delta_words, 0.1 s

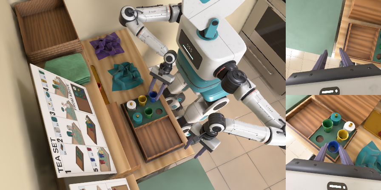R 89 1148 647, -30 86 -42, -81 1 59, 46. L 261 1071 301, -19 97 -18, -69 0 72, 50. Base. Camera 1230, 2 87 49, 100 -3 0

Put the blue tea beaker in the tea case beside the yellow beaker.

R down 4 close 6 B500500500
